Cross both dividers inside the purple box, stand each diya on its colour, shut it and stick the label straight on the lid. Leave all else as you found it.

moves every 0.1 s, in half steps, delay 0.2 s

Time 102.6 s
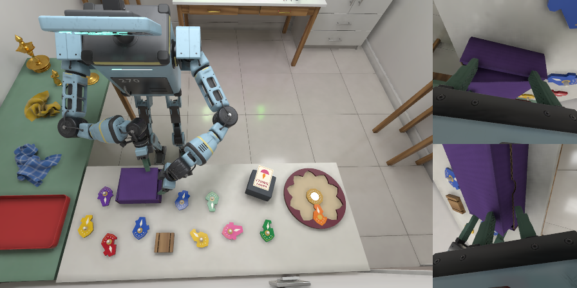C561 R426755357512583446483555582036e344721392 L443758338448586498504500400090e517709400

hold
R500516500
R500530500
R500536500
R500532500
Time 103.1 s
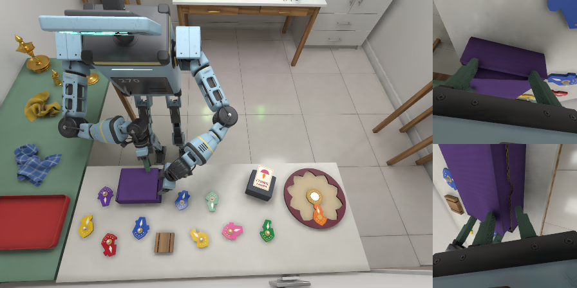C561 R426757357512583446483555582036e343721392 L443758338448586498504500400090e517709400

R498528498
R498526498
R500518498
R500514498504500502500
hold
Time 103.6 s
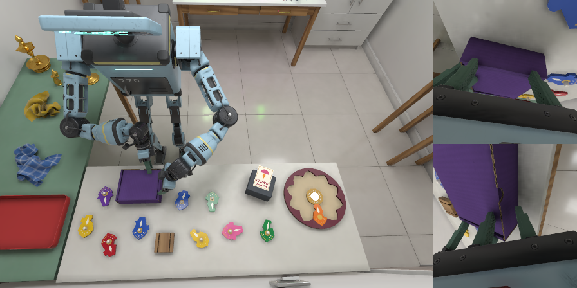C561 R426763358512583445483556581037e343724394 L443758338448586498504500400090e517709400

hold
R500494498 L512508500
R496472496 L524490501498498496500
R480444482502494502500 L540464501492496494500
R461428465500486502500 L562446504482492492500
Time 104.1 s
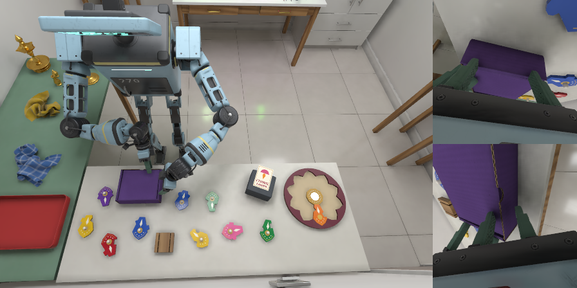C561 R426762357511584446482555582036e343724394 L444759338450586499504501400090e518709400

R439430450500478504500 L588462506468486483500
R426436438500472504464 L610482505455478479500
R418446432500462500500 L620488507447474479500
R414458434502456496500 L622486513442474481460
R414470438498456492500 L620480517442476481460
